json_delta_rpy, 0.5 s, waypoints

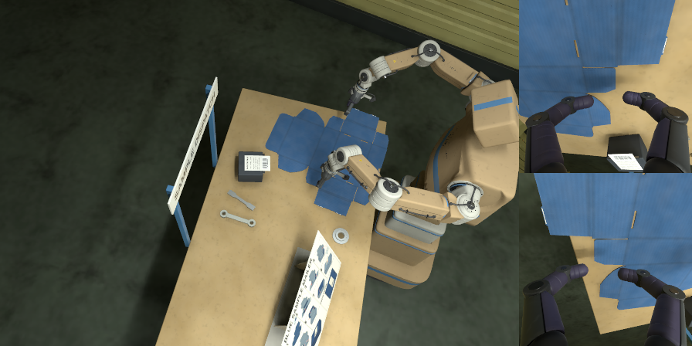R 533 -176 895, 15 16 -98, -2 99 16, 38, tips 0 -31 135, 0 23 129. L 530 210 897, 15 -16 -98, 3 99 -16, 37, tips 0 31 134, 0 -23 129. Base. Camera 556 1094 2525, 13 -43 -89, -92 -38 6

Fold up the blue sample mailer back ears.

{"right": {"position": {"x": 14.7, "y": 7.1, "z": -33.1}, "rotation": {"roll": -1.2, "pitch": 0.6, "yaw": -0.3}, "grip": 0.32, "thumb": {"thumb_x": 0.0, "thumb_y": 3.2, "thumb_z": -5.2}, "index": {"index_x": 0.0, "index_y": 4.9, "index_z": 1.3}}, "left": {"position": {"x": 18.2, "y": -6.5, "z": -32.9}, "rotation": {"roll": 1.0, "pitch": 0.7, "yaw": 0.3}, "grip": 0.31, "thumb": {"thumb_x": 0.0, "thumb_y": -3.0, "thumb_z": -4.5}, "index": {"index_x": 0.0, "index_y": -5.9, "index_z": 1.8}}, "base": {"forward": 0.3, "left": 0.6, "turn_left": 0.0}}
